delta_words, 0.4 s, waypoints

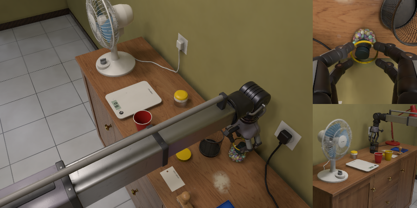R 307 774 547, 10 99 6, -53 0 85, 32, tips 19 -25 146, 18 23 145, -18 28 147, -18 -31 147. Camera 868, 0 73 69, 100 0 0

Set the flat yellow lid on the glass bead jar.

R right 0 open 18t500492501i500511501m500506500r500495500
